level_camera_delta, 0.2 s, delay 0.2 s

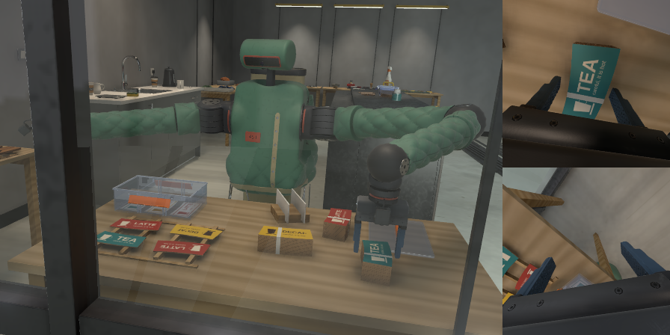R -539 339 1183, 0 100 0, -70 0 71, 110. L 311 418 911, 0 100 0, 97 0 -24, 82. Base. Camera 1271, 1 25 97, 100 -4 0

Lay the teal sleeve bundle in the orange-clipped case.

R500500500 L500500500500500500477 B500500500
